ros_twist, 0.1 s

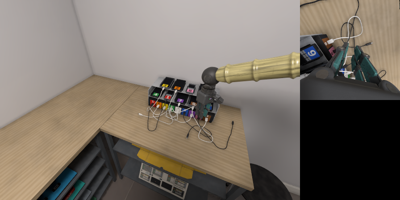R 687 -286 133, -4 -2 -100, -46 89 0, 20. Base. Head 1 38. Camera 137 0 649, 79 1 -61, 2 -100 0

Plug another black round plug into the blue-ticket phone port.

twist: {linear: {x: -0.061, y: 0.049, z: 0.023}, angular: {x: -0.07, y: 0.02, z: 1.77}}
gripper: {position: 0.020}
cmd_vel: {linear: {x: 0.000, y: 0.000}, angular: {z: 0.00}}
head: {pan: 0.00, tilt: 0.00}
